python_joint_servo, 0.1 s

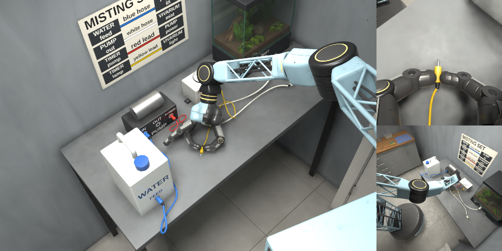R joints 23 108 66 54 -53 77 -39, 720 154 9, -50 40 -77, 53 84 9, 4, tips 0 -17 158, 30 126 156, 0 11 160, -30 124 157. Torso joints 781. Camera -18 392 1106, 61 -17 -78, -36 -93 -8
arm.servo_j([0.410, 1.888, 1.158, 0.947, -0.926, 1.350, -0.688])
arm.gripper.move(0.004)
arm.move_thumb(0.000, -0.017, 0.158)
arm.move_index(0.030, 0.126, 0.156)
arm.move_middle(0.000, 0.011, 0.160)
arm.move_ring(-0.030, 0.124, 0.157)
torso.move(0.781)

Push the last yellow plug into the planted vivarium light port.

arm.servo_j([0.403, 1.890, 1.155, 0.936, -0.924, 1.359, -0.685])
arm.gripper.move(0.000)
arm.move_thumb(0.000, -0.002, 0.149)
arm.move_index(0.030, 0.126, 0.155)
arm.move_middle(0.000, -0.012, 0.145)
arm.move_ring(-0.030, 0.120, 0.161)
